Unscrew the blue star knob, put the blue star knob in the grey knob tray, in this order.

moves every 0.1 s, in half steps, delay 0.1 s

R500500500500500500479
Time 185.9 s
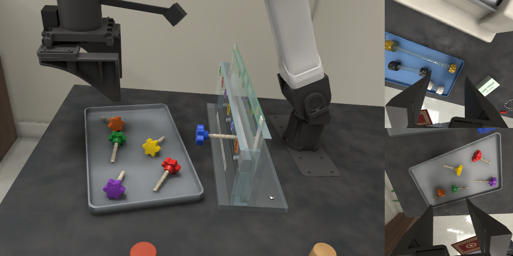C532 R478566376504600500511499401075 L494567229501600501512501401075

R511500492495500496500
R530498479487502489500
R554498469479504482500
R576494456473504476500
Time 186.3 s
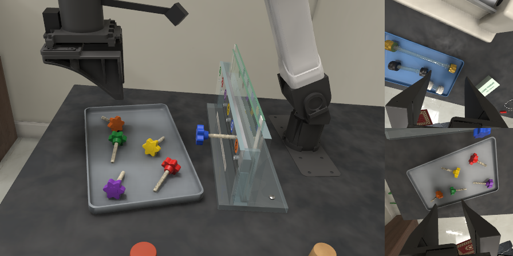C532 R482566373510599493510492401054 L494567229501600501512501401075

R590490449470504473500
R601488443467504473500
R603490446468504474500
R599490455473504476500
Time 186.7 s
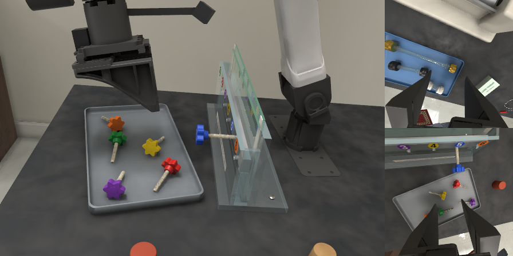C532 R499566363526593473505471404054 L494567229501600501512501401075

R572492470482504483500
R541494482
hold
hold
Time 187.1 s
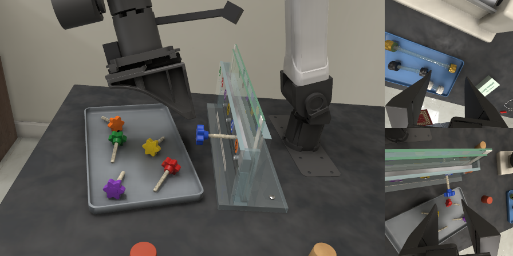C532 R507565360532588466501464407054 L494567229501600501512501401075

R508498493497500499500
R513504491491500496500
R521512489485502492500
R527522483482502492500
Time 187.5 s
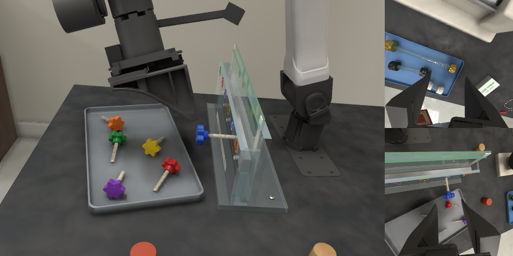C532 R509566359535586463500460408054 L494567229501600501512501401075

R530532479479502491492
R527536478480502493500
R523532479483502493500
R515522485
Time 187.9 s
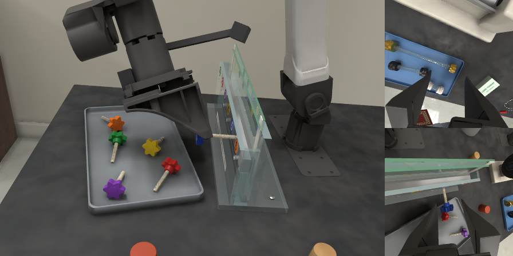C532 R514572355539580453497451413054 L494567229501600501512501401075

hold
hold
hold
hold
hold
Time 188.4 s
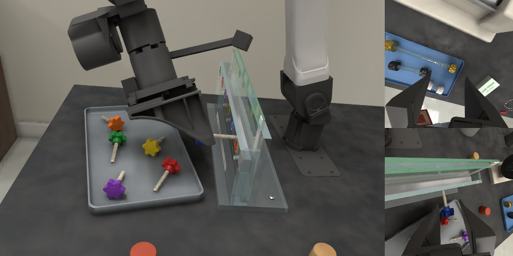C532 R515573355539579452496449414046 L494567229501600501512501401075

R496502497492500498472
R492502498483500498500
R492496486458504498500
R491494484437506498500
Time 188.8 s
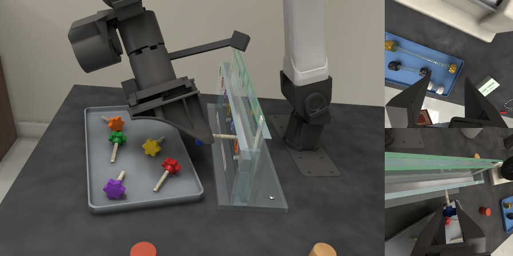C532 R515573356540574447496443418026 L494567229501600501512501401075

R493494483422508499500
R495494482422510499500
R496496484445510500500
R497500486
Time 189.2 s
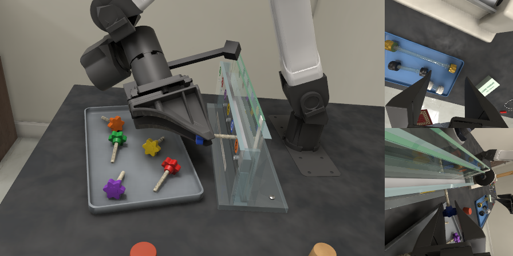C532 R514572355538547420496415448026 L494567229501600501512501401075

R498502488489506497490
R498502488
hold
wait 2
R498502492522502495524
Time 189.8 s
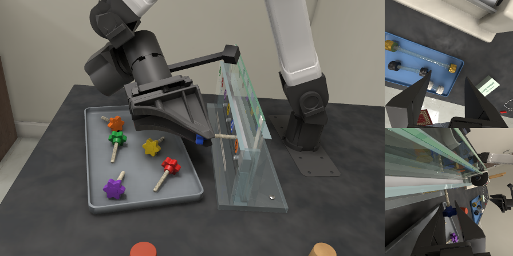C532 R514572355538546419496414449026 L494567229501600501512501401075

R498504496554500495500
R497506499590494501500
R493500504607492508500
R489498506617490509500
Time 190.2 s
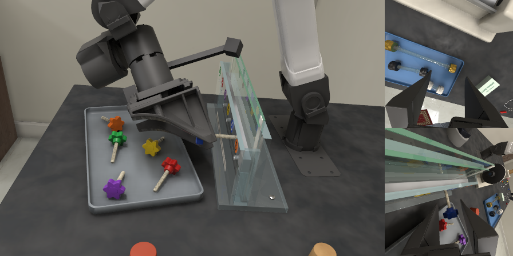C532 R515574355543571444494441420050 L494567229501600501512501401075

R490498507614492509492
R494496506583494505500
R497498504539498501470
R500500500487500498500
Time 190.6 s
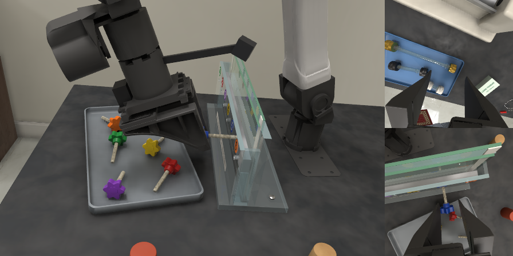C532 R514574357540592499500499400031 L494567229501600501512501401075

R499498485442506498500
R500496484403508498500
R501496481385510499500
R502494483376512499500
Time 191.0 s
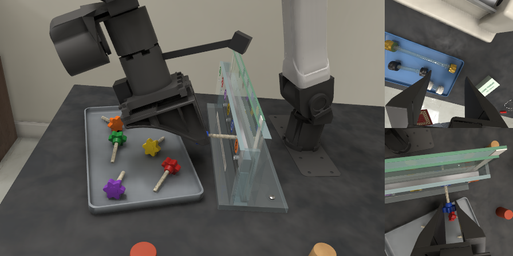C532 R513573357541584465498462407026 L494567229501600501512501401075

R505494484383512498500
R504496486415510494500
R508500489458506493524
R511504492511502492500
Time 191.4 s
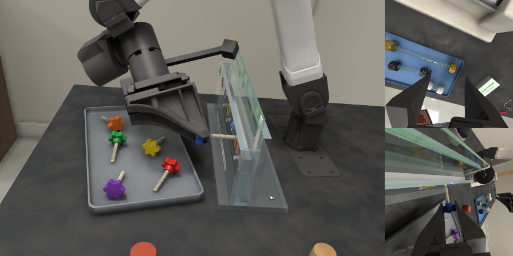C532 R512572356536548420497415447026 L494567229501600501512501401075

R512508493554498491500
R504508500588494498500
R501502506608492502500
R493500508617492507500
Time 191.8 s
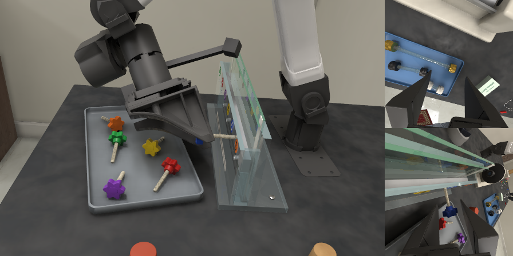C532 R515574355543571444494441420050 L494567229501600501512501401075

R490498507614492509492
R493494504581494506500
R496496502538496502476
R502500499486500499500
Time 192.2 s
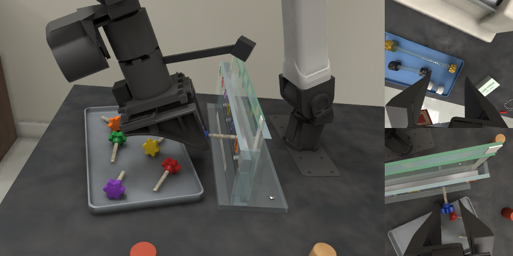C532 R514574357540591499500499400032 L494567229501600501512501401075

R501498486442506498500
R502496483406508499500
R502496483385510499500
R505496484376512497490
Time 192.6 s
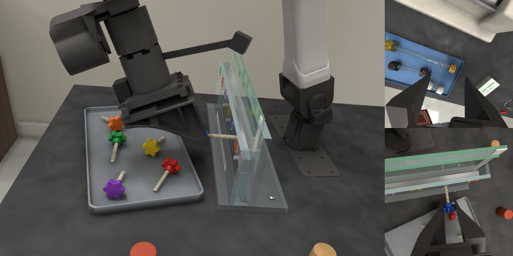C532 R513573357540585465498463407026 L494567229501600501512501401075

R506494485382512496500
R508498489417510493500
R509500491461506492524
R512504493513500491500
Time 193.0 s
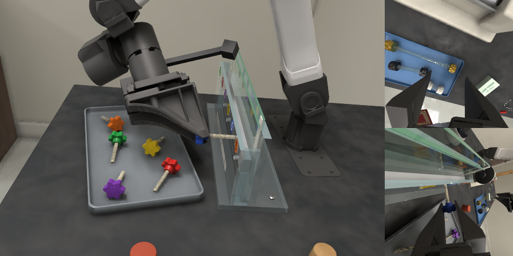C532 R512572356536548420497415448026 L494567229501600501512501401075

R512508493553498489500
R511508499590496494500
R505504504610492502500
R497500506619490506500
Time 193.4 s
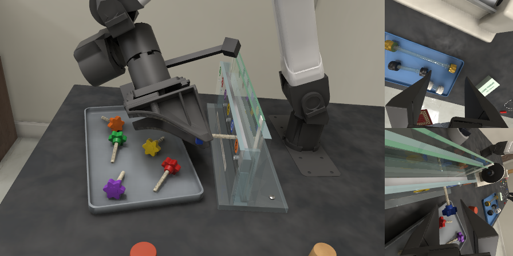C532 R515574355542571443493440420050 L494567229501600501512501401075

R490498507614490509492
R494496506583494505500
R497498504544498501500
hold
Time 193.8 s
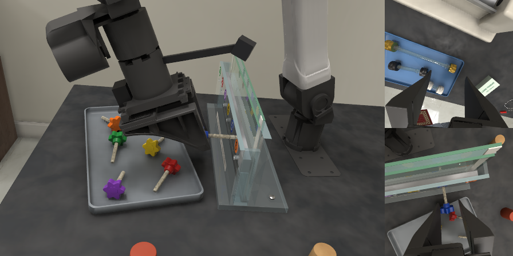C532 R514574356541591498499498400042 L494567229501600501512501401075

R500500500506500499500
hold
hold
R496502500472502499476
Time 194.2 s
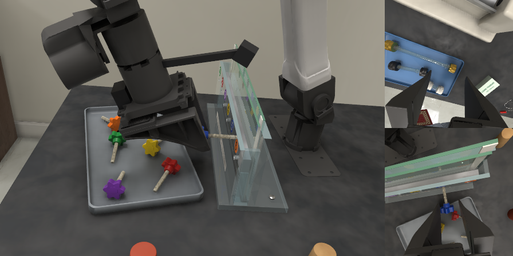C532 R514574356541591501499502400042 L494567229501600501512501401075

R493502499440504499500
R494502485402510499500
R495500482385510501500
R497500481378512502500
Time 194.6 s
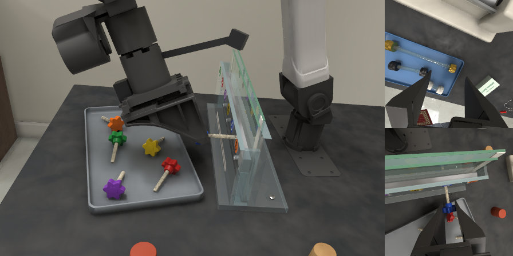C532 R513573357542580457498453411026 L494567229501600501512501401075

R498500480384514500500
R498502483417512498500
R501504486459508495524
R503508489511502494500
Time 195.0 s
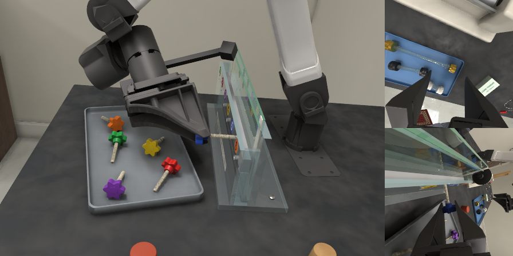C532 R512572356537548420497415448031 L494567229501600501512501401075

R504512495551500493500
R502512504588496498500
R499506510609494504500
R491500509618490508500
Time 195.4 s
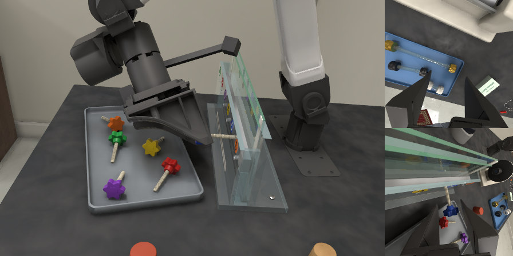C532 R514575356543576451494448415050 L494567229501600501512501401075

R490498510614490509492
R492496507582494508500
R497498504539498501472
R501500497487500498500
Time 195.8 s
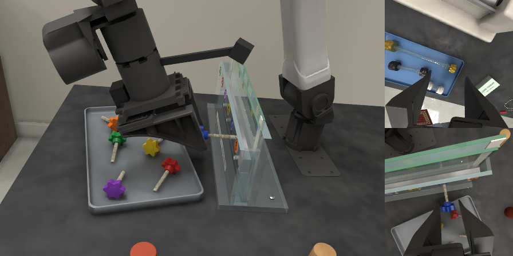C532 R513575358540592499499500400027 L494567229501600501512501401075

R501498490443504497500
R501498486408508498500
R504496482388510499500
R504496482380510497500
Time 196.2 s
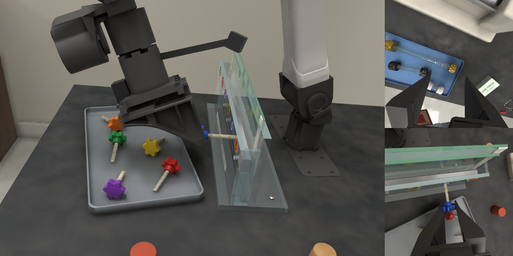C532 R512574356540580456498453412026 L494567229501600501512501401075

R507496483384510497500
R507498487417510493500
R510502490460506494524
R512506493513500491500
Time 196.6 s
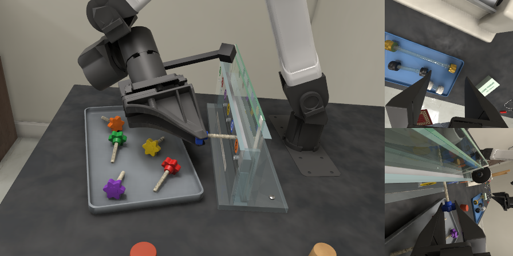C532 R511572355535547419497414449026 L494567229501600501512501401075

R514510497554496491500
R509508504588494495500
R503504510610492502500
R494500515619492506500
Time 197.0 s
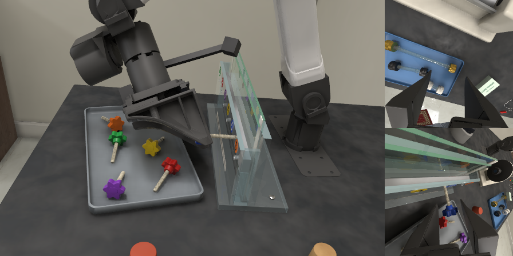C532 R514575355543576451494448415050 L494567229501600501512501401075

R492498514614490509492
R494494510583494507500
R497496504538496502470
R501500497486500499500
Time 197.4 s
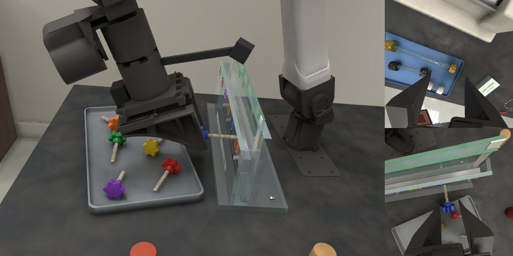C532 R513574358540592499499500400027 L494567229501600501512501401075

R500498488444504498500
R501498486408508498500
R502498483385510499500
R504496482376510499490
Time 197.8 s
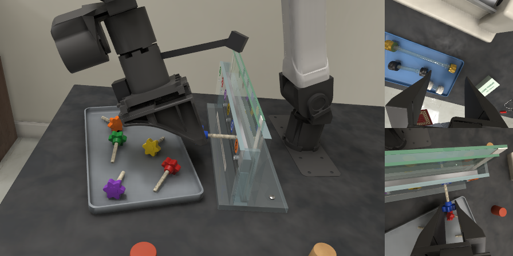C532 R512574356540580456498453412026 L494567229501600501512501401075

R507496483384510497500
R506500485417508495500
R509504488459506492524
R511508492511500492500
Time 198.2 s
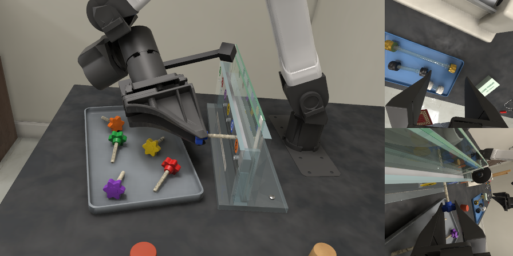C532 R511572355536547419497414448026 L494567229501600501512501401075

R511510496553498492500
R508510502589494497500
R503504510610492502500
R495500512617490507500
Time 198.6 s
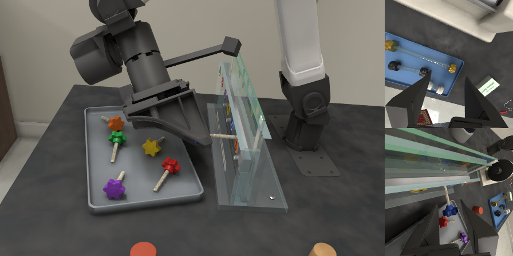C532 R514575355543576451494448415050 L494567229501600501512501401075

R489498513614490509492
R493494508581494506500
R497496504539498501476
R501498497486500499500
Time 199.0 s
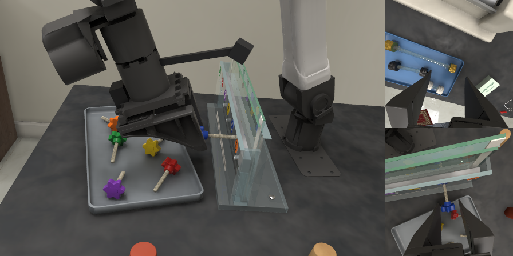C532 R513574358540592500500500400027 L494567229501600501512501401075

R501498490443504497500
R503496485408508498500
R504496482388510499500
R506494481378512498500
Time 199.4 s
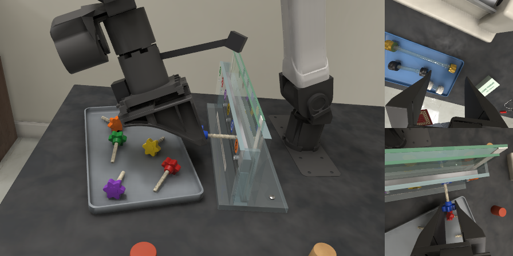C532 R512574356540581457498454411026 L494567229501600501512501401075

R507494483382512496500
R508498486415510494500
R509502488459504492524
R514506492513498491500
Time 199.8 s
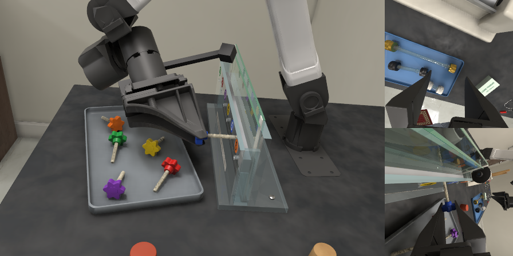C532 R511572355535547419497414449037 L494567229501600501512501401075

R513510500554496491500
R508510507589494497500
R504504511610492502500
R495500512619492506500
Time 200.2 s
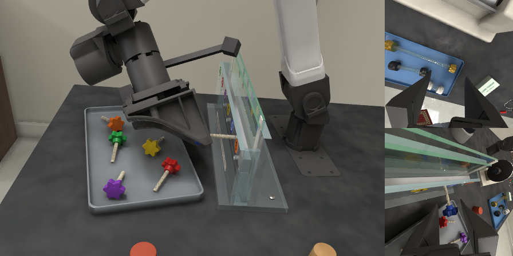C532 R514575356543576452495449414050 L494567229501600501512501401075

R491498512614492509492
R493494508582494508500
R497496504538496502476
R501500497487500498500
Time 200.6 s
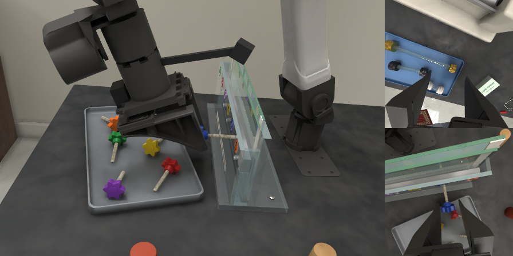C532 R513574358540592499500500400027 L494567229501600501512501401075

R500500488443504497500
R501498486408508498500
R502498483385510499500
R504496482378510498490
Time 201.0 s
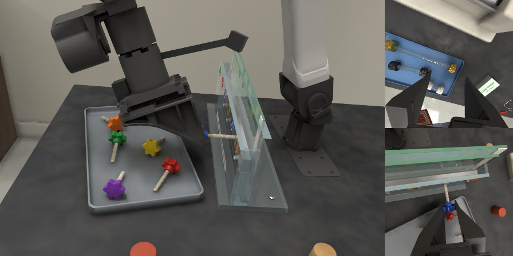C532 R512574356540580456498453412026 L494567229501600501512501401075

R506496481384510497500
R506500485417510495500
R509504488459506492524
R511508492513500491500
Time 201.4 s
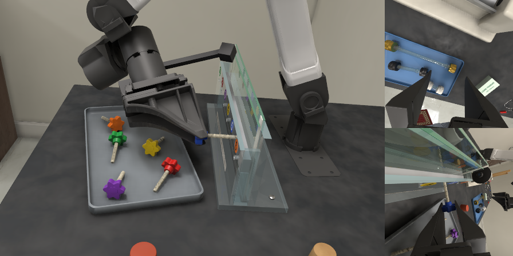C532 R511572355536547419497414449030 L494567229501600501512501401075

R513510495554498491500
R509510504589494497500
R503504510610492502500
R495500512619490506500
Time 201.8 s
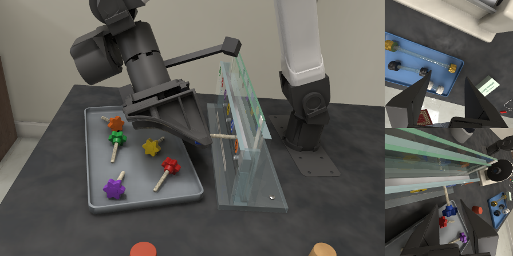C532 R514575355543576451494448415050 L494567229501600501512501401075

R491498512614490509492
R493494508582494508500
R497498504542498502500
R501500502517498498500
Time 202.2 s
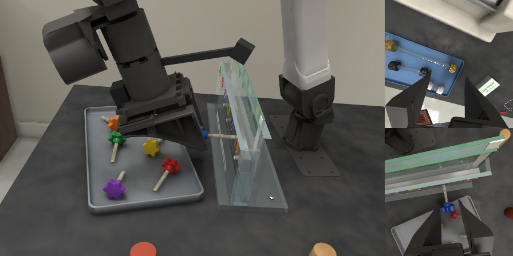C532 R513574357540592499499500400042 L494567229501600501512501401075

hold
hold
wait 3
R496500497472502499476
R496500493440506499500
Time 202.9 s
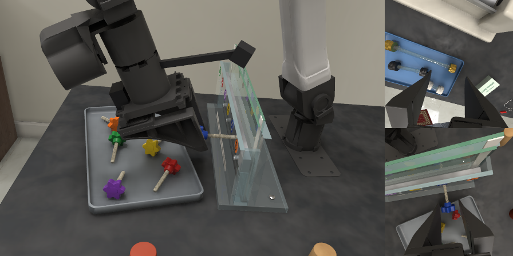C532 R513574357541591501500501400042 L494567229501600501512501401075

R497500490406508499500
R499496482389510501500
R499496482379512500500
R502496483384514497500
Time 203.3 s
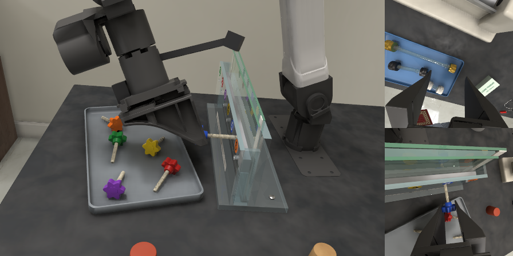C532 R512574356540576449498445417026 L494567229501600501512501401075

R503498485417512495500
R506502490462508493524
R508506493514502492500
R507508501554498491500
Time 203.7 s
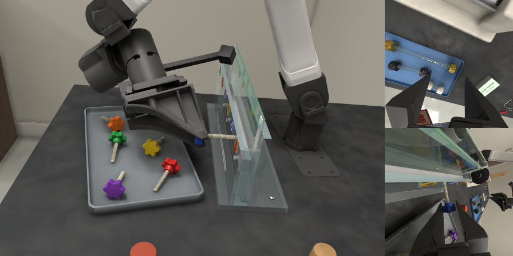C532 R512573354536547420496414448050 L494567229501600501512501401075

R504508507589494497500
R500504512608492502500
R492500514618490508500
R489498513616490508492
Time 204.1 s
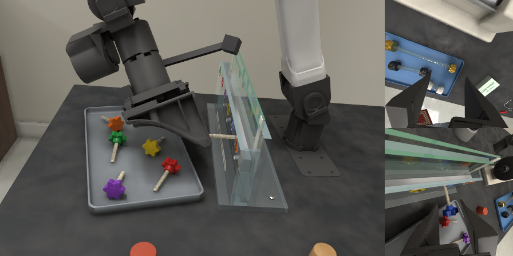C532 R514575356543580459495456410050 L494567229501600501512501401075

R494494510582494508500
R497496504539498504472
R503500496486500499500
R501498490443504497500
